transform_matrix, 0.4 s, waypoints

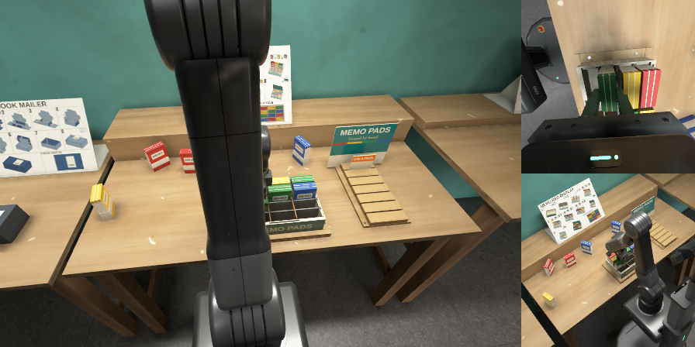R 390 -47 121, 4 0 -100, 100 1 4, 30. Base. Head -6 44. Camera -88 -9 698, 71 -8 -70, -11 -99 0
matrix: -0.008 0.999 0.044 0.390 1.000 0.008 0.000 -0.047 -0.001 0.044 -0.999 0.121; gripper: 0.030
base: 0.000 0.000 0.000
head: -0.110 0.771

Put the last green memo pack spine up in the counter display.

matrix: 0.000 0.999 0.045 0.392 1.000 0.000 -0.001 -0.047 -0.001 0.045 -0.999 0.147; gripper: 0.045
head: -0.108 0.771
